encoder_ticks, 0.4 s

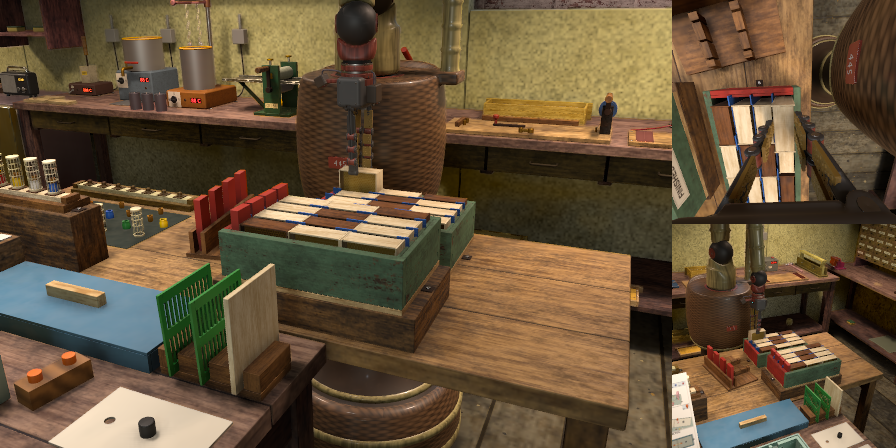R joints -18 -4 53 121 0 10 -73, 312 92 889, 0 0 -100, -100 0 0, 31. Torso joints 297. Base. Camera 1450 569 1211, -85 -40 -35, -42 91 -2
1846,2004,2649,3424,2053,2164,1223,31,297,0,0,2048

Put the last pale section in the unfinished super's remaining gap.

1831,2054,2691,3384,2072,2108,1218,43,297,0,0,2048
